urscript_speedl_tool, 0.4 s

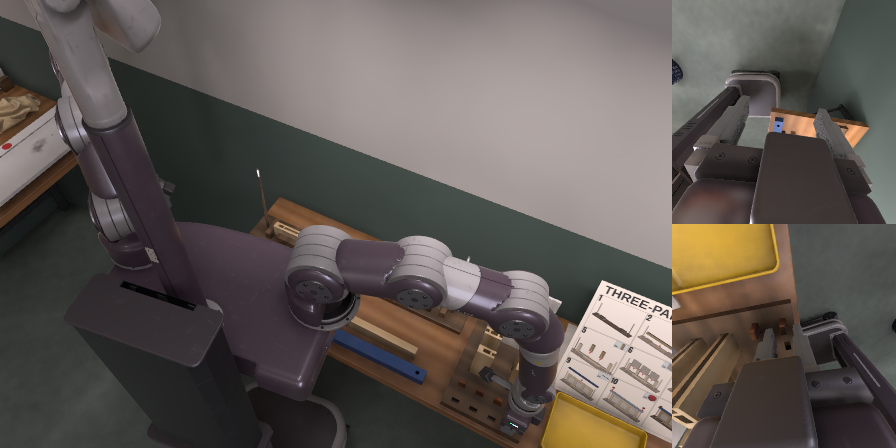R 367 1223 407, 0 100 0, -49 0 -87, 26. L -492 1072 890, 0 100 -1, 49 1 87, 94. Base. Camera 1276, -1 78 62, 100 2 0

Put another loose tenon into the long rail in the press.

speedl(in_tool([0.000, 0.000, 0.021, -0.01, 0.00, 0.00]), a=5) # right
rq_move(255) # right
speedl(in_tool([0.000, 0.000, 0.000, 0.00, 0.00, 0.00]), a=5) # left
rq_move(0) # left
set_base([0.000, 0.000, 0.000])
